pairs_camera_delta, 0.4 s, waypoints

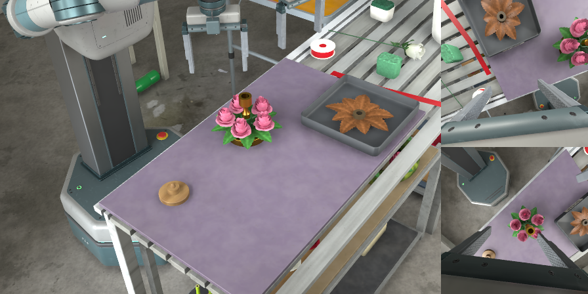R -6 -212 1508, 8 74 66, 100 -3 -8, 128. L 236 -329 1699, 6 74 67, -82 42 -39, 128. Base. Camera 1086, -7 -74 -67

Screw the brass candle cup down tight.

R: position x=-2 y=-1 z=-1 rotation rx=+0.1 ry=-0.2 rz=+0.2 | L: position x=+0 y=+0 z=+0 | base forward=+0 left=+0 turn_left=+0.0
